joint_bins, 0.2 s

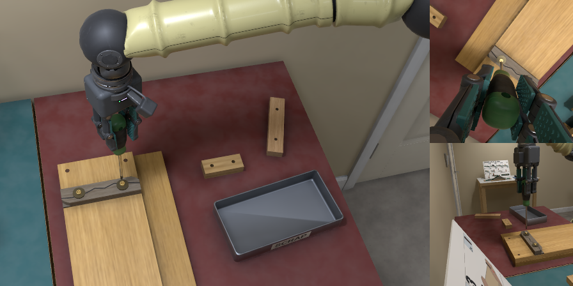R joints 116 20 64 86 -64 -77 -120, 809 12 249, 0 1 -100, 5 100 1, 31. Torso joints 662. Base. Camera 274 316 1099, 39 -41 -82, -64 -77 8

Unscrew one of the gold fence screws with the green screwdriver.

134 125 118 128 136 135 202 0 129 128 128 128
